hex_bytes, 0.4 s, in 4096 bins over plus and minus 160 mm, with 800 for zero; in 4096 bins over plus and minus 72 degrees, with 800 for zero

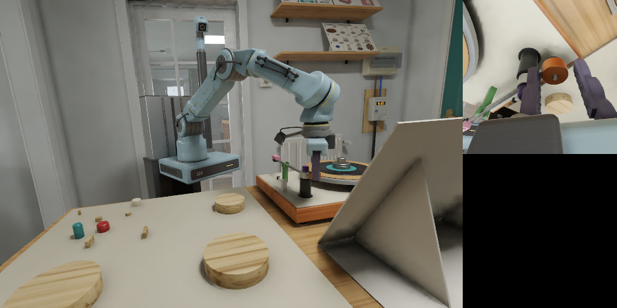R 208 157 530, 0 100 0, -32 0 -95, 36. Base. Camera 287, -1 19 98, 100 5 0

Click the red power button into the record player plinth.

6C487261E8008008007FA800800800
